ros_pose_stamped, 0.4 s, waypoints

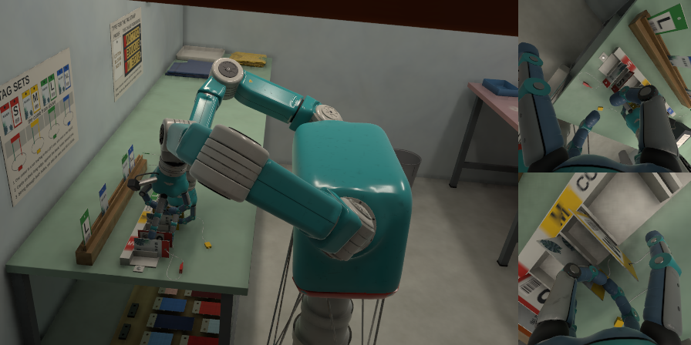R 447 -63 27, 17 -5 -98, -99 -1 -17, 0, tips 0 -5 110, 75 0 122, 0 6 110, -76 0 122. L 439 123 186, 20 -17 -96, 98 -1 21, 24, tips 0 18 111, 97 0 108, 0 -19 112, -95 0 110. Base. Camera 218 1046 788, 1 -89 -46, -100 -5 8
right_pose: {position: {x: 0.4473, y: -0.0634, z: 0.0273}, orientation: {x: -0.707, y: 0.701, z: -0.077, w: 0.044}}
right_gripper: {position: 0.0000}
right_thumb: {thumb_x: 0.0000, thumb_y: -0.0055, thumb_z: 0.1104}
right_index: {index_x: 0.0752, index_y: 0.0000, index_z: 0.1217}
right_middle: {middle_x: 0.0000, middle_y: 0.0058, middle_z: 0.1104}
right_ring: {ring_x: -0.0755, ring_y: 0.0000, ring_z: 0.1217}
left_pose: {position: {x: 0.4388, y: 0.1230, z: 0.1859}, orientation: {x: 0.712, y: 0.689, z: 0.013, w: 0.134}}
left_gripper: {position: 0.0236}
left_thumb: {thumb_x: 0.0000, thumb_y: 0.0184, thumb_z: 0.1111}
left_index: {index_x: 0.0965, index_y: 0.0000, index_z: 0.1082}
left_middle: {middle_x: 0.0000, middle_y: -0.0186, middle_z: 0.1116}
left_ring: {ring_x: -0.0949, ring_y: 0.0000, ring_z: 0.1098}
base: {forward: 0.0000, left: 0.0000, turn_left: 0.000}

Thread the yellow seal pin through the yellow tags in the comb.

right_pose: {position: {x: 0.4469, y: -0.0633, z: 0.0380}, orientation: {x: -0.710, y: 0.704, z: -0.010, w: -0.005}}
right_gripper: {position: 0.0002}
right_thumb: {thumb_x: 0.0000, thumb_y: 0.0016, thumb_z: 0.1044}
right_index: {index_x: 0.0755, index_y: 0.0000, index_z: 0.1214}
right_middle: {middle_x: 0.0000, middle_y: -0.0032, middle_z: 0.1045}
right_ring: {ring_x: -0.0755, ring_y: 0.0000, ring_z: 0.1219}
left_pose: {position: {x: 0.4243, y: 0.1070, z: 0.1687}, orientation: {x: 0.822, y: 0.554, z: 0.013, w: 0.128}}
left_gripper: {position: 0.0235}
left_thumb: {thumb_x: 0.0000, thumb_y: 0.0185, thumb_z: 0.1111}
left_index: {index_x: 0.0959, index_y: 0.0000, index_z: 0.1085}
left_middle: {middle_x: 0.0000, middle_y: -0.0187, middle_z: 0.1115}
left_ring: {ring_x: -0.0966, ring_y: 0.0000, ring_z: 0.1086}
